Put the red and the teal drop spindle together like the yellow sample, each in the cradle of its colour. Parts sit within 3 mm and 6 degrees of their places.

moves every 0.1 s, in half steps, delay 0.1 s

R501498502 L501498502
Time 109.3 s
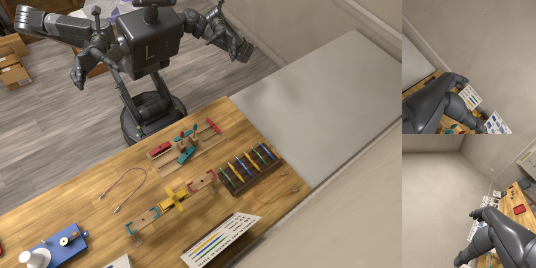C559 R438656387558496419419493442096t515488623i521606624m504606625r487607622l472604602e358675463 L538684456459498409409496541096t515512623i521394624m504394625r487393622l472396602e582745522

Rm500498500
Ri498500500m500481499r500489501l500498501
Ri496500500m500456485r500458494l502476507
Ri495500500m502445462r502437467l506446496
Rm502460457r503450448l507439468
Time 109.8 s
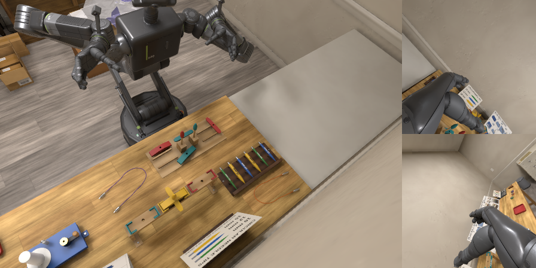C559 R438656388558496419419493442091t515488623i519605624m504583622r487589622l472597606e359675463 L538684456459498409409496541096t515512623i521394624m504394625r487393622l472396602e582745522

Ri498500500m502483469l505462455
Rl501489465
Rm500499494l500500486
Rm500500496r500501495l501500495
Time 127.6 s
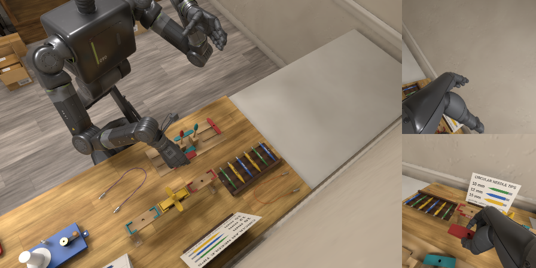C559 R510742360536589527559501419012t515528624i515565625m506544565r490543558l478541552e410743378 L516638416487498401401496513096t515512623i521394624m504394625r487393622l472396602e520713478

R567496426t502512497i502488497r500500498e546446468
R557504440t502513496i502486496m500501499e537452475
R544508456e524460477
R528508470t501513496e517472487
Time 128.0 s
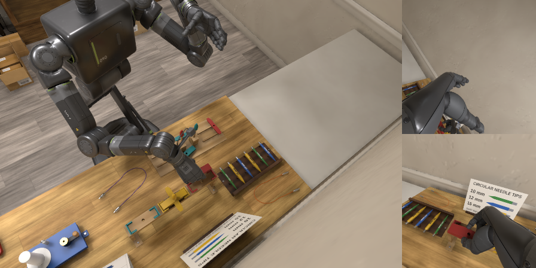C559 R524742345536589527559501419011t516529624i515565625m506545563r490543556l479541551e420731370 L516638416487498401401496513096t515512623i521394624m504394625r487393622l472396602e520713478

R517506482
R506502494t501511497i502489497l500501500
Rt500506498i501493498
R497500501500502500500t500505499i501494499
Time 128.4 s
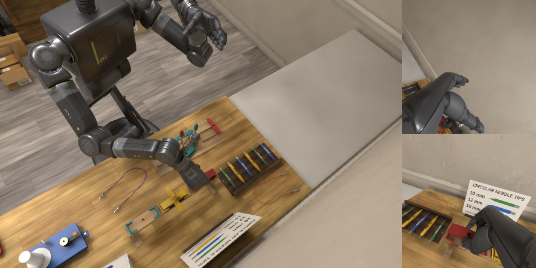C559 R527743342536589527559500419012t516529624i515565625m506545563r490543556l478542551e423727368 L516638416487498401401496513096t515512623i521394624m504394625r487393622l472396602e520713479

Rm500499501r500500501l500499501
hold
Rm500499502
R499500502497500501500
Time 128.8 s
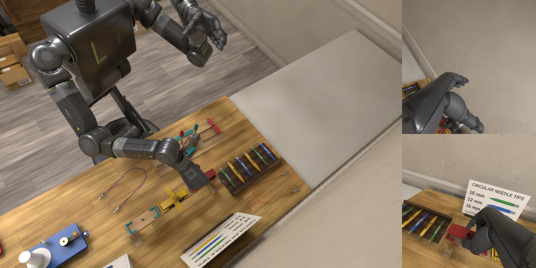C559 R527743342536589526558500419012t515528624i515565626m506544564r490543557l478541552e423727368 L516638416487498401401496513096t515512623i521394624m504394625r487393622l472396602e520713479

R499502502494498503500
R499502502493498505500
R499502502492498507500
R498504503493498508500
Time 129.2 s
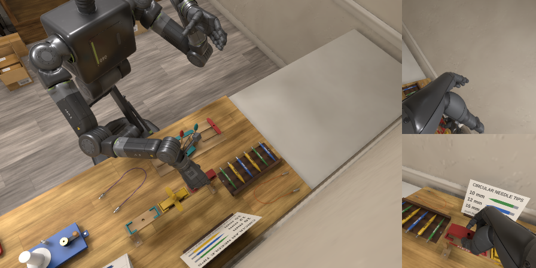C559 R527744342534591523559499419012t515528624i515565626m506544565r490543557l478541552e423727368 L516638416487498401401496513096t515512623i521394624m504394625r487393622l472396602e520713479

R499504502494498506500
R499506502495498504500
R499510502496500502500
R497510501497500501500
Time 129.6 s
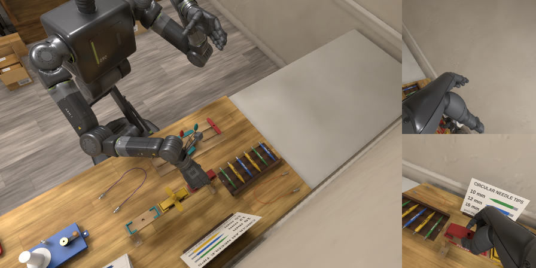C559 R527746342529593520560498420012t515528624i515565626m506544565r490543557l478541552e424726368 L516638416487498401401496513096t515512623i521394624m504394625r487393622l472396602e520713479

R497510501
R497506501
hold
Rt501507499i501493498
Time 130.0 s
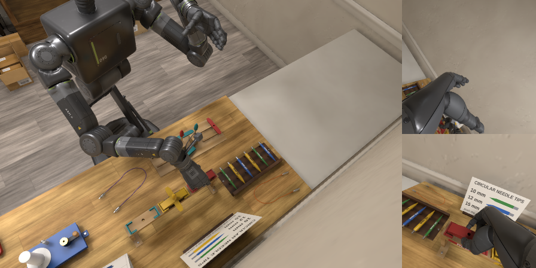C559 R527748342530594519560497420012t515528624i515565626m506544565r490543557l478541552e424727369 L516638416487498401401496513096t515512623i521394624m504394625r487393622l472396602e520713479

Rt501509498i501491497m500501499
Rt500506498i500494498
Rt500503499i500497499
R499500502t500501500i501500500m500499501
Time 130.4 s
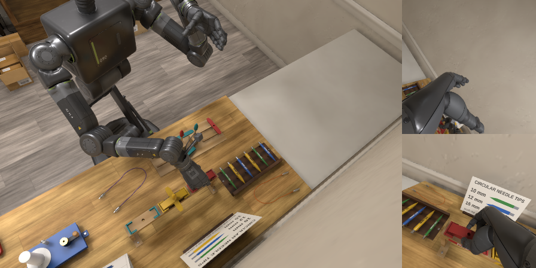C559 R527748342529594519560497420012t516528624i515565625m506545564r490543557l478541552e424727369 L516638416487498401401496513096t515512623i521394624m504394625r487393622l472396602e520713479

Rt500499500i500501500
Rt500498500i500501500
Rt500498500i500502500
Rt500497500i500503500
Rt500496500i500506500m500500502r500499502l501499502
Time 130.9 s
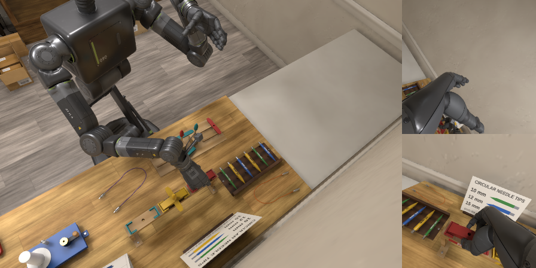C559 R527749342529594519560497420015t515525624i515567625m507544565r490543557l478541552e424727369 L516638416487498401401496513096t515512623i521394624m504394625r487393622l472396602e520713479

Rm500500506r500498504l501498503
Rm500500506r500497504l501499505
R497496501m500500506r500499505l500499504
Rr500500504l500500503
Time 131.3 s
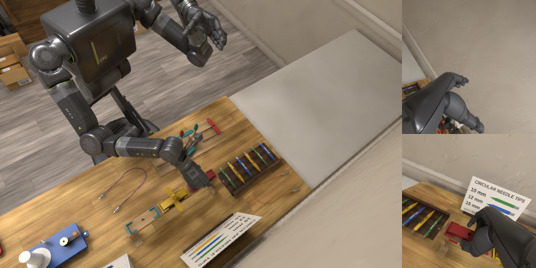C559 R527749342529594519560497420021t515522624i515572625m507544571r490540561l479539556e424727369 L516638416487498401401496513096t515512623i521394624m504394625r487393622l472396602e520713479

Rr500501503
Rm500500501r500500502l501500502
hold
Rr500500501
R497494501t500497500i500502500
R496480502499498502500t500496500i500503500
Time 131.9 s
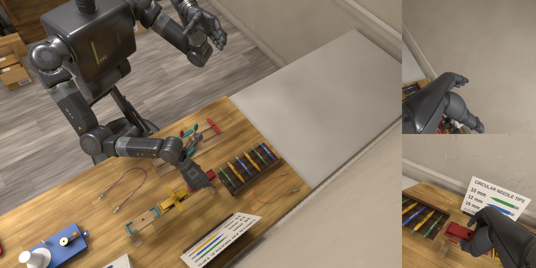C559 R527748342529594519560497420022t515522624i515573625m507544574r490540566l479539559e424727369 L516638416487498401401496513096t515512623i521394624m504394625r487393622l472396602e520713479

R499462511498494503500
R516460541493480508500
R534470577488466514500
R543484603483456518500
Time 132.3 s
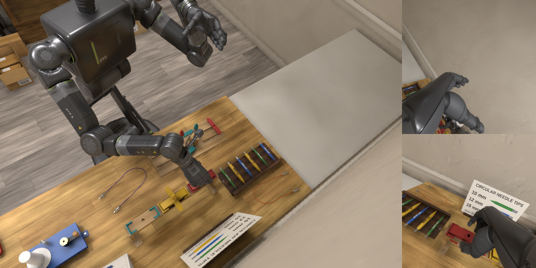C559 R528743345526595519565497424027t515518624i515576625m507544574r490540566l479539559e426725368 L516638416487499401401496513096t515512623i521394624m504394625r487393622l472396602e520713479

R542494613478452518500
R534504618477450517500
R529510620476448514500
R520516619475448511500
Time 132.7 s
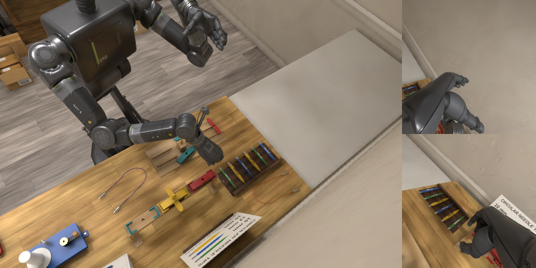C559 R536742367508599510587498450027t515518624i515576625m507544574r490540566l479539559e435720374 L516638416487498401401496513096t515512623i521394624m504394625r487393622l472396602e520713479

R515522619473450510500e527494529
R512526617473450508500e522484515
R508530615475450504500e519476504
R499538615474448501500e517472498
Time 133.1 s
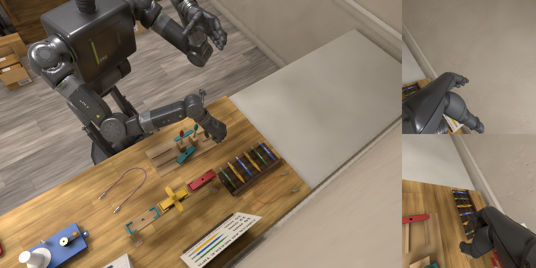C559 R539747392500600492599499486027t515518624i515576625m507544574r490540566l479539559e441719380 L516638417487498401401496513096t515512623i521394624m504394625r487393622l472396602e520713478

R495544614473448499500e520468502
R491548610474450497500e519472506
R485554607473450494500
R483558594476452493500
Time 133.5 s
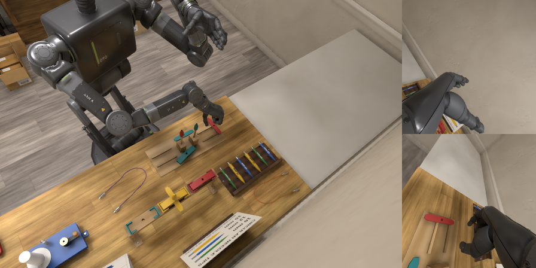C559 R539756415507596473597499523027t515518624i515576625m507544574r490540566l479539559e445712381 L516638417487498401401496513096t515512623i521394624m504394625r487393622l472396602e520713478

R483556582480456491500
R483552562483462490500
R487544543486470492500
R493534521491478492500
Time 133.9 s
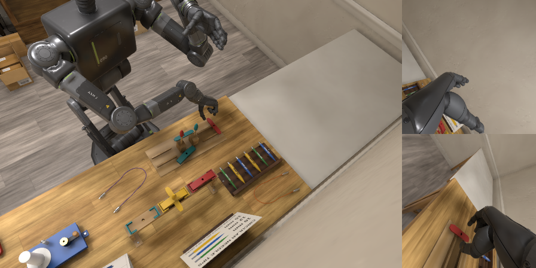C559 R537768432523590462585500553027t515518624i515576625m507544574r490540566l479539559e446717386 L516638417487498401401496513096t515512623i521394624m504394625r487393622l472396602e520713478

R495526509494484494500
R497512501
hold
R498498499500500500500
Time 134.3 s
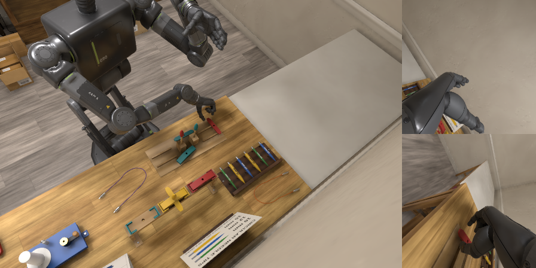C559 R536774435531587461578500562027t515518624i515576625m507544574r490540566l479539559e445720387 L516638416487498401401496513096t515512623i521394624m504394625r487393622l472396602e520713478

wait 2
R497496501
R498496499t500503500i500498500
R503504495500504500500t500506500i500495500
R508514491500508500500
R509518489t500504500i500495500
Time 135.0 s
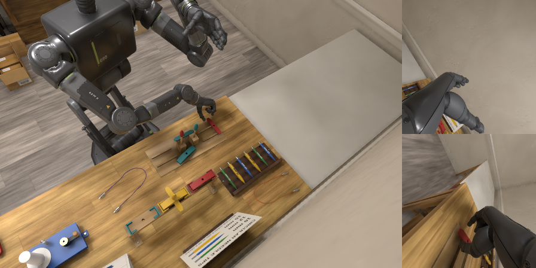C559 R537774434531587460579500562023t515520624i515574625m507544574r490540566l479539559e445720387 L516638417487498401401496513096t515512623i521394624m504394625r487393622l472396602e520713478

R508518491500504500500t500503500i500495500
R504516493t500503500i500495500
R500512496t500503500i500495500
Rt500504500i500495500
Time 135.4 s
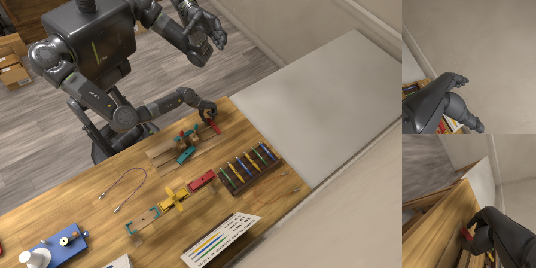C559 R539779432529587459581501559016t515525624i515567625m507544574r490540566l479539559e445721390 L516638417487498401401496513096t515512623i521394624m504394625r487393622l472396602e520713478

R498500499i500495500
Rt499504500i500495500
Rt499504500i500495500
Rt500501500i500498500
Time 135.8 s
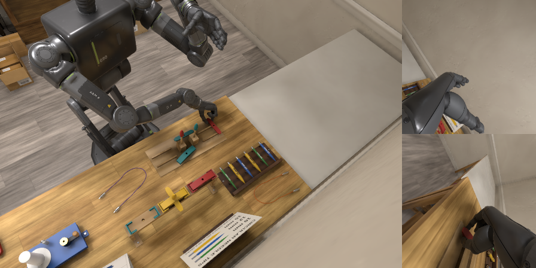C559 R539779432529587459581501559009t515529624i515562626m507544574r490540566l479539559e445722390 L516638417487498401401496513096t515512623i521394624m504394625r487393622l472396602e520713478

Rt501506498i501493497m500500499r500500499l500500499
R497498498t502512496i502488495m500500497r500500497l500500497
Rt502514496i503486495
Ri502488496m500500497r500500497l501500497
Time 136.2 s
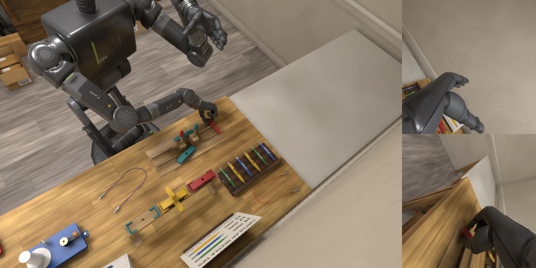C559 R539780432529587459581501559007t515529624i516560625m507544573r490540565l479539558e445722390 L516638417487498401401496513096t515512623i521394624m504394625r487393622l472396602e520713478

Rt501514496i502487496m500500497r500500497l501501498
Rm500500497l501501498
R497488501m500500497r500500497l500500498
R497472501
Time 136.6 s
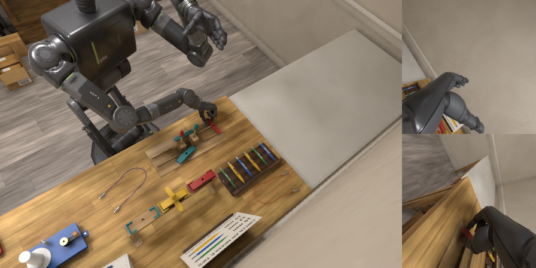C559 R539780432529587459581501559007t515530624i516560625m507544569r490540561l479540555e445722390 L516638417487498401401496513096t515512623i521394624m504394625r487393622l472396602e520713478

R499448497m500500497r500501497l500500498
R498426495501496498500e509462473
R496406486501494498500m500500497l500501498
R492394473500492500500t502513496r499501498
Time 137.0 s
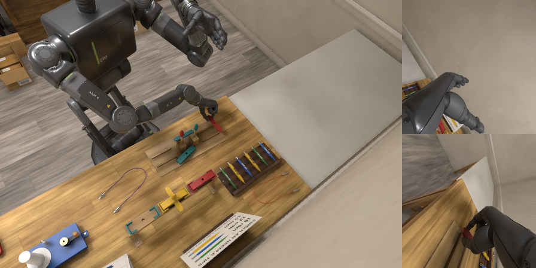C559 R539770432530587460580500560007t515530624i516560625m507544566r490541558l479540553e446717387 L516638417487498401401496513096t515512623i521394624m504394625r487393622l472396602e520713478

R487394454500488500500
R483406428500484500500m500501499r499501499l500501499
R474432407499482502500
R463458394500480500500
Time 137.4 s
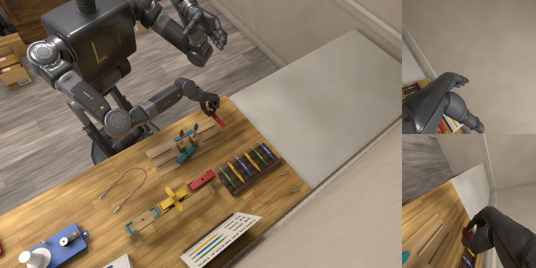C559 R537748420534586463574500567007t516530624i516560625m507545563r490542556l478541551e441704370 L516638417487498401401496513096t515512623i521394624m504394625r487393622l472396602e520713478

R456480388500480500500e429472418
R449496388500482500500
R442506391500482500500
R437514396502482501500
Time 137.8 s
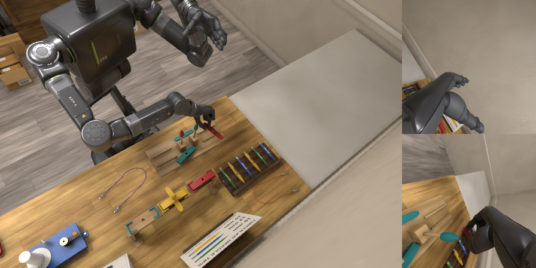C559 R529744400538586467565500576007t516530624i516560625m507545563r490542556l478541551e430700357 L516638416487498401401496514096t515512623i521394624m504394625r487393622l472396602e520713478

R434516398502482501500
R430518400499484502500
R426516407499484502500
R427512417500484500500
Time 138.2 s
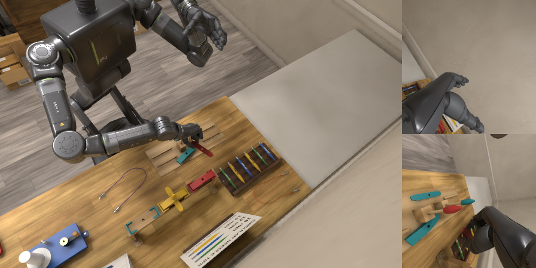C559 R516748378542587473555500584007t516530624i516560625m507545563r490542556l478541551e411700347 L516638416487498401401496514096t515512623i521394624m504394625r487393622l472396602e520713478

R431508427500486500500e430500481
R444504441500490500500e445496487
R461502455500492500500
R484500468
